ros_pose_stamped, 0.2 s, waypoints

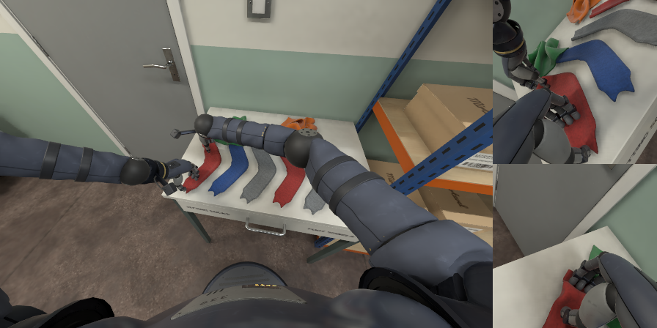R 656 122 816, 1 0 -100, 98 20 1, 35, tips 14 20 124, 21 70 125, 4 70 125, -12 70 122, -28 77 110. L 469 177 816, 2 -3 -100, -79 62 -3, 41, tips 15 -16 124, 21 -73 126, 4 -72 125, -12 -73 122, -27 -78 110. Base. Head -5 52. Camera 124 -6 1347, 61 -5 -79, -9 -100 0
right_pose: {position: {x: 0.6560, y: 0.1223, z: 0.8159}, orientation: {x: 0.633, y: 0.774, z: 0.006, w: 0.004}}
right_gripper: {position: 0.0346}
right_thumb: {thumb_x: 0.0144, thumb_y: 0.0203, thumb_z: 0.1243}
right_index: {index_x: 0.0209, index_y: 0.0698, index_z: 0.1255}
right_middle: {middle_x: 0.0041, middle_y: 0.0700, middle_z: 0.1252}
right_ring: {ring_x: -0.0124, ring_y: 0.0701, ring_z: 0.1218}
right_little: {little_x: -0.0275, little_y: 0.0769, little_z: 0.1096}
left_pose: {position: {x: 0.4694, y: 0.1771, z: 0.8160}, orientation: {x: -0.437, y: 0.899, z: -0.017, w: 0.005}}
left_gripper: {position: 0.0412}
left_thumb: {thumb_x: 0.0148, thumb_y: -0.0165, thumb_z: 0.1245}
left_index: {index_x: 0.0209, index_y: -0.0729, index_z: 0.1258}
left_middle: {middle_x: 0.0042, middle_y: -0.0725, middle_z: 0.1254}
left_ring: {ring_x: -0.0124, ring_y: -0.0728, ring_z: 0.1217}
left_little: {little_x: -0.0275, little_y: -0.0781, little_z: 0.1096}
base: {forward: 0.0000, left: 0.0000, turn_left: 0.000}
head: {pan: -0.088, tilt: 0.907}

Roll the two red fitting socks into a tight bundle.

right_pose: {position: {x: 0.6529, y: 0.1206, z: 0.8122}, orientation: {x: 0.633, y: 0.774, z: 0.005, w: 0.003}}
right_gripper: {position: 0.0264}
right_thumb: {thumb_x: 0.0154, thumb_y: 0.0244, thumb_z: 0.1243}
right_index: {index_x: 0.0209, index_y: 0.0648, index_z: 0.1255}
right_middle: {middle_x: 0.0041, middle_y: 0.0650, middle_z: 0.1252}
right_ring: {ring_x: -0.0124, ring_y: 0.0651, ring_z: 0.1218}
right_little: {little_x: -0.0275, little_y: 0.0739, little_z: 0.1096}
left_pose: {position: {x: 0.4724, y: 0.1751, z: 0.8152}, orientation: {x: -0.437, y: 0.899, z: -0.018, w: 0.006}}
left_gripper: {position: 0.0320}
left_thumb: {thumb_x: 0.0148, thumb_y: -0.0212, thumb_z: 0.1244}
left_index: {index_x: 0.0209, index_y: -0.0664, index_z: 0.1258}
left_middle: {middle_x: 0.0042, middle_y: -0.0675, middle_z: 0.1254}
left_ring: {ring_x: -0.0124, ring_y: -0.0678, ring_z: 0.1217}
left_little: {little_x: -0.0275, little_y: -0.0751, little_z: 0.1096}
base: {forward: 0.0001, left: 0.0000, turn_left: 0.000}
head: {pan: -0.086, tilt: 0.907}
